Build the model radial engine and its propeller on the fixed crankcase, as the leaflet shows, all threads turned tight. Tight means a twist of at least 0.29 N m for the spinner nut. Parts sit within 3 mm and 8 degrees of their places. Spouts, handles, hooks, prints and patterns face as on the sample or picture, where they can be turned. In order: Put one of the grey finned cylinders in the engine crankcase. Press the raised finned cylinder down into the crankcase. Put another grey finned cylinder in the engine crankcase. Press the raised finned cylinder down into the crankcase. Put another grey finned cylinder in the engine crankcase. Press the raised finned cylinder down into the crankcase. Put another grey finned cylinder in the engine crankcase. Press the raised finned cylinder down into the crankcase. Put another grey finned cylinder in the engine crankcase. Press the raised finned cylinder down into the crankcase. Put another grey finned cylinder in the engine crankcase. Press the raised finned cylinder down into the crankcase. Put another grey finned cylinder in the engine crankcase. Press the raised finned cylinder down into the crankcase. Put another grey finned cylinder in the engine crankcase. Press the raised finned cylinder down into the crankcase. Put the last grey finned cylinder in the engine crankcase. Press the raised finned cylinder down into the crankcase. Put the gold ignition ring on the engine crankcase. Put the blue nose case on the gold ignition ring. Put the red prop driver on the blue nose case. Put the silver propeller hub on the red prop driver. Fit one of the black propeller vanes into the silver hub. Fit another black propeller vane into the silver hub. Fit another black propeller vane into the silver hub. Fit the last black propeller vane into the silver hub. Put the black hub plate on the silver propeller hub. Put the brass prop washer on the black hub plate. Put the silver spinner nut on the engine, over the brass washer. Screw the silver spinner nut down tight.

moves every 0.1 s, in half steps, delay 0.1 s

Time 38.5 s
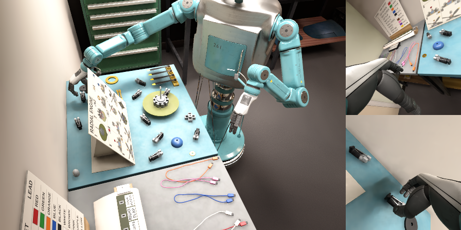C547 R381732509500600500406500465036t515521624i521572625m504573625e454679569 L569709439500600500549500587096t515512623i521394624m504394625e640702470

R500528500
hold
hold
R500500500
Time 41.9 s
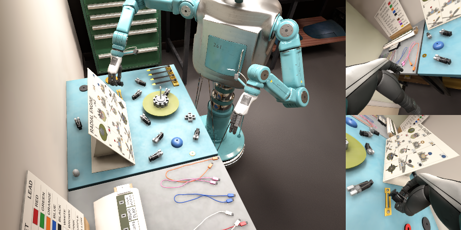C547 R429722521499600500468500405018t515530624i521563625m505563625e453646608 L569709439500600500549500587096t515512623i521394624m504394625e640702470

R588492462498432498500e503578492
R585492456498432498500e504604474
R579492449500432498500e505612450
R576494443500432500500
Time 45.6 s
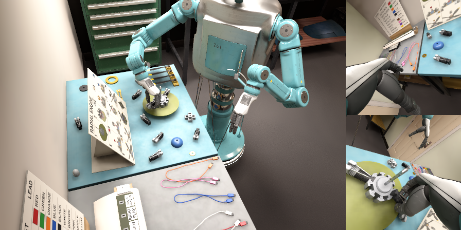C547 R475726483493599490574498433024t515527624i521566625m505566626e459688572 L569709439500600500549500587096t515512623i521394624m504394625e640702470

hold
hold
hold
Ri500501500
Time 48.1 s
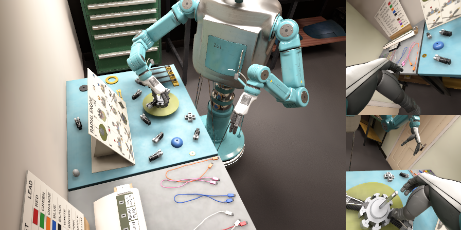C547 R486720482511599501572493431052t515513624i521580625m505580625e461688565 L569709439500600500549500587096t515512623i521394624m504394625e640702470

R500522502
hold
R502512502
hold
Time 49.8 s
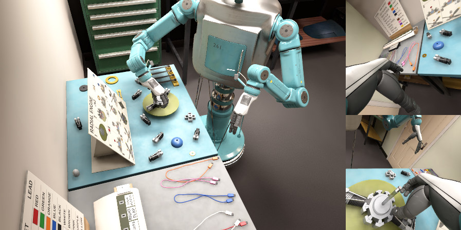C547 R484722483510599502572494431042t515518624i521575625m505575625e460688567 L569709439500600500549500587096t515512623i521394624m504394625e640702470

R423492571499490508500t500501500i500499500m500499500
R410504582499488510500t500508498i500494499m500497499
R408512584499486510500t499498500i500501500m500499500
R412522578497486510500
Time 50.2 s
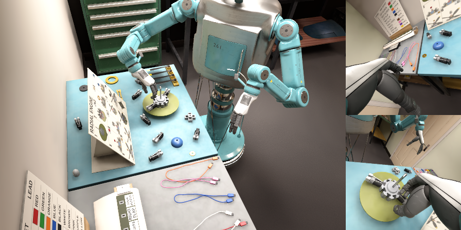C547 R469719497506600501576496435034t515523624i521571625m504573625e456682579 L569709439500600500549500587096t515512623i521394624m504394625e640702470

R423530571499488508500t500496501m500501501
R445532551
R469530529500498502500
R487520511
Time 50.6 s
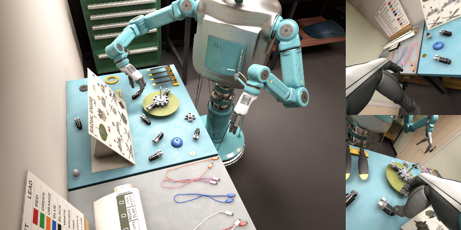C547 R453724511500600500581500441036t515521624i521572625m504572625e454678589 L569709439500600500549500587096t515512623i521394624m504394625e640702470

hold
R500502500
hold
hold
R502514500
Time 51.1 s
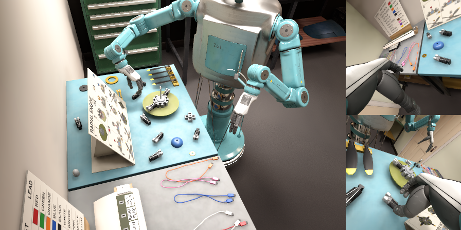C547 R451727513500600500581500441036t515521624i521572625m504573625e455678590 L569709439500600500549500587096t515512623i521394624m504394625e640702470

R502530498
R500540500
R500542500
R500536500
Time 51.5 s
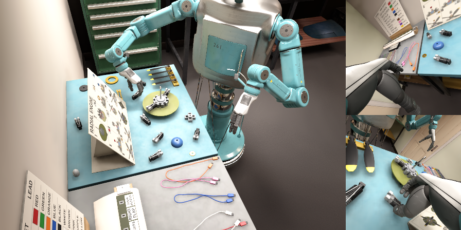C547 R451732513500600500581500441036t515521624i521572625m504573625e456680589 L569709439500600500549500587096t515512623i521394624m504394625e640702470

R500528500
R500514500
hold
R500500500500498500500
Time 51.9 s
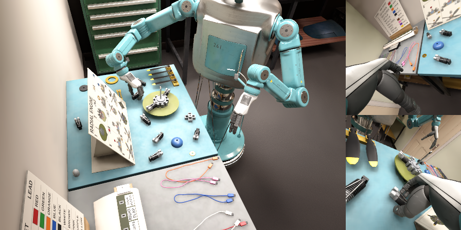C547 R451738513500600500581500441036t515521624i521572625m504573625e457682588 L569709439500600500549500587096t515512623i521394624m504394625e640702470

hold
hold
Rt500505500i500496500m500495500
hold
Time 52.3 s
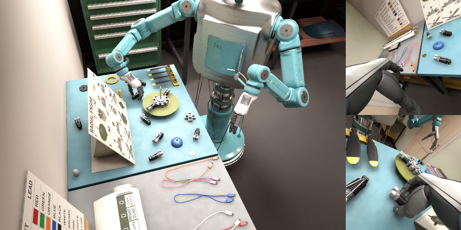C547 R451738513500600500582500442036t515521624i521572625m504572626e457683588 L569709439500600500549500587096t515512623i521394624m504394625e640702470

Rt500505500i500496500m500494500
Rt500504500i500496500m500494500
Rt500504500i500496500m500494500
Rt500504500i500496500m500494500
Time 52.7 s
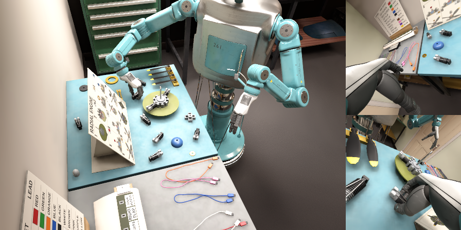C547 R451738513500600500582500442024t515527624i521567625m504565626e457683588 L569709439500600500549500587096t515512623i521394624m504394625e640702470

Rt500499500i500496500m500499499
Ri500495500m500500499
Rt500507498i500498499m500496498
Rt501518495i499493497m500493498
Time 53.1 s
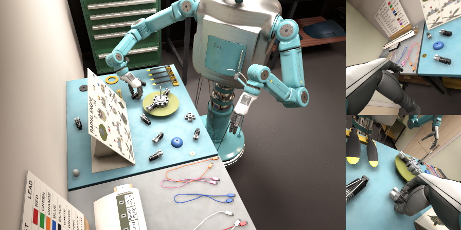C547 R451738513500600500582500442022t515526625i521563626m504563625e457683588 L569709439500600500549500587096t515512623i521394624m504394625e640702470

Rt502527491i499488495m501491497
Rt502527491i499485495m501490497
R500490500t502525491m501490496
R500472500
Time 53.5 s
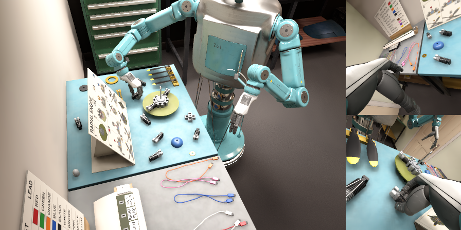C547 R451738513500600500582500442018t516530624i521563625m504562626e457683588 L569709439500600500549500587096t515512623i521394624m504394625e640702470

R508458499500498500500e489478505
R522452496500490500500
R541456492500472500500
R557462487500448500500
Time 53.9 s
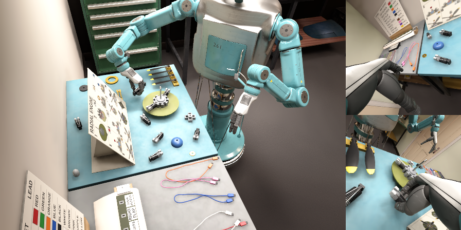C547 R454729512500600500585500447018t516530624i521563625m504562626e455679589 L569709439500600500549500587096t515512623i521394624m504394625e640702470

R570466485500430500500
R576470485502420500500
R576476485502422500500
R574482485500430500500e501496430
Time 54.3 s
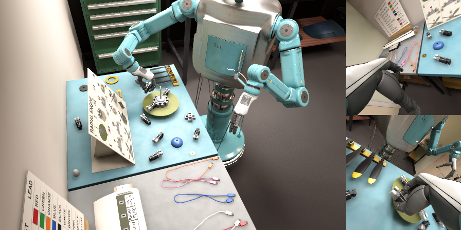C547 R469722509499600500600501496018t516530624i521563625m504562626e455681577 L569709439500600500549500587096t515512623i521394624m504394625e640702470

R563492488500448498500e495482449
R547504492500472498500e497488470
R529510495500490498500e501500486
hold
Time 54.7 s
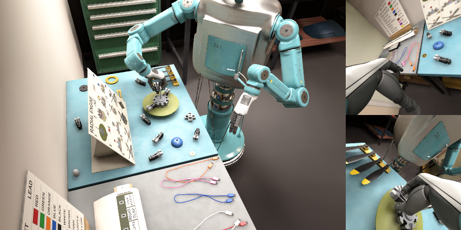C547 R481722507500600500596500527018t516530624i521563625m504562626e455680566 L569709439500600500549500587096t515512623i521394624m504394625e640702470

R502502500500500500500
R500500500
Rm500489495
hold
R498504500498494498500
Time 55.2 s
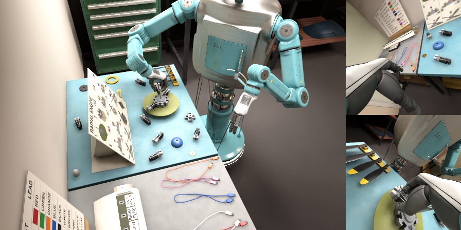C547 R482722507500600500596500528018t516530624i521563625m504562625e455680566 L569709439500600500549500587096t515512623i521394624m504394625e640702470

R498508502496490496500
R498512502496490496500
R498512502498492498500
R498510500
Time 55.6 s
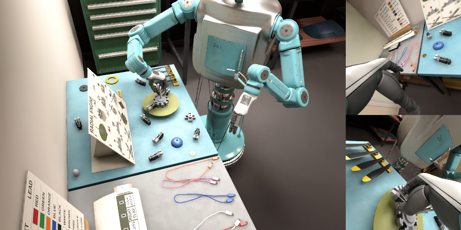C547 R482724507503600498594498534018t516530624i521563625m504562625e456681566 L569709439500600500549500587096t515512623i521394624m504394625e640702470

R498506500502498500500
R500504500506500501500
R504502500506500503500
R504504498508500503500
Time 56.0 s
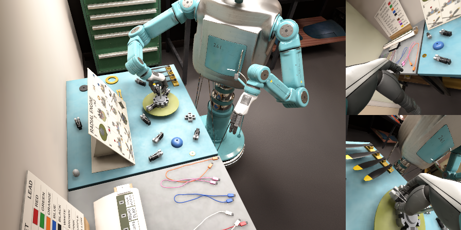C547 R482725507502600500594498535018t516530624i521563625m504562625e456681564 L569709439500600500549500587096t515512623i521394624m504394625e640702470

R500504498508500503500e499492486
R498504498508500503500e497488486
R498506498508500503500e497490486
Rt500524492e499494490
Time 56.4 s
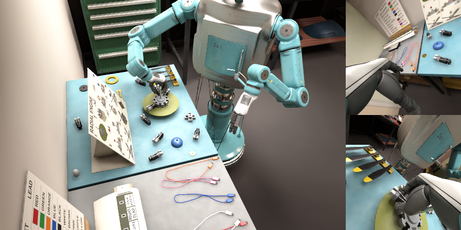C547 R482725507500600505594498535018t516530624i521563625m504562625e456680562 L569709439500600500549500587096t515512623i521394624m504394625e640702470

hold
hold
hold
Rt500513496i500493498m500495498
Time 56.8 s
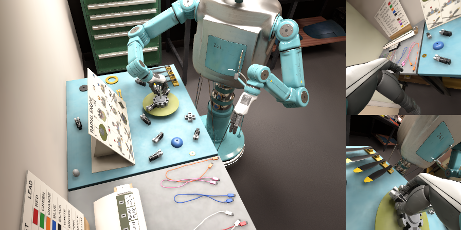C547 R482726507500600507594498535018t516529624i521563625m504562625e456679561 L569709439500600500549500587096t515512623i521394624m504394625e640702470

Rt501500500i500501500m500499500
Rt500499500m500501500
Rt500499500i500501500m500501500
Rt500498500i500502500m500502500
Rt500498500i500503500m500503500
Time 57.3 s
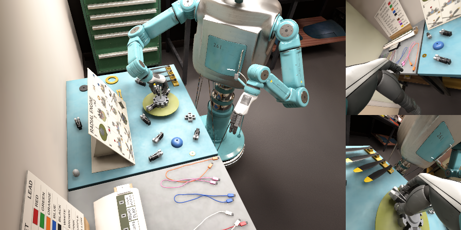C547 R482726507500600507594498535022t516527624i521565625m504564625e456679561 L569709439500600500549500587096t515512623i521394624m504394625e640702470

Rt500492500i500509500m500510500
Rt500488500i500513500m500514500
Rt499488500i500511500m501516500
Rm501515500
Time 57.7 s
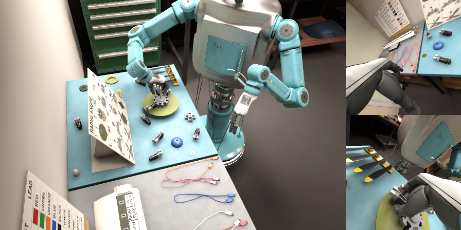C547 R482726507500600507594498535036t516521624i521574625m504570624e456679561 L569709439500600500549500587096t515512623i521394624m504394625e640702470

Rt500497500m500514501
Rt500499500m500512501
Rm499511502
Rm499511502
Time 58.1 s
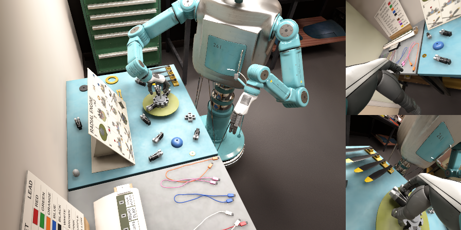C547 R481726507500600507594498535051t515513624i521580625m505579623e456679561 L569709439500600500549500587096t515512623i521394624m504394625e640702470

hold
R504502500m499511503
hold
R504502498
R502504500502500500500m499507502
R500504500m499504502
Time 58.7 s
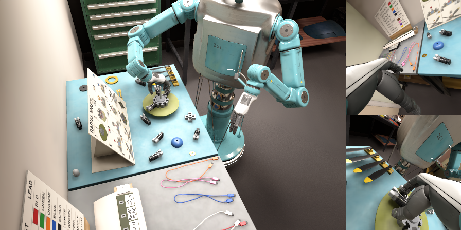C547 R482725507500600507594497535055t515513624i521580625m504585625e456679561 L569709439500600500549500587096t515512623i521394624m504394625e640702470

R500494500m499502502
R502476500m500501501e490478501
R504464500498502500500m500496500e486472503
R510464499494502497500m501493498e489480507
